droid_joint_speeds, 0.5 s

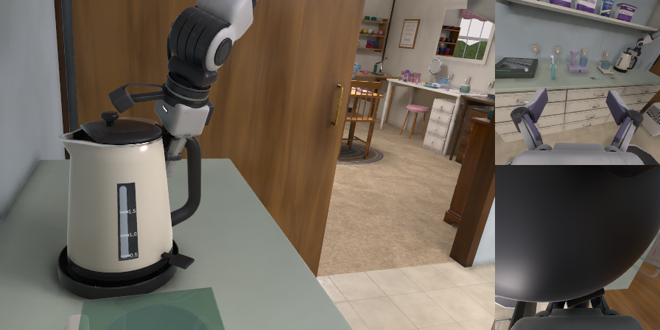R joints 127 58 77 -73 -46 28, 463 -727 149, -6 -33 -94, -41 -85 33, 1. L joints 120 44 85 67 -72 38, 620 357 306, 48 -87 -11, -86 -49 11, 96. Torso joints 806. Camera 924 -339 370, -84 -43 -33, -48 87 9

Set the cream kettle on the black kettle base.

[-0.13, -0.06, -0.08, 0.12, 0.05, -0.06, 0.28, 0.00, -0.01, 0.00, 0.01, 0.00, 0.00, 0.00, -0.001]
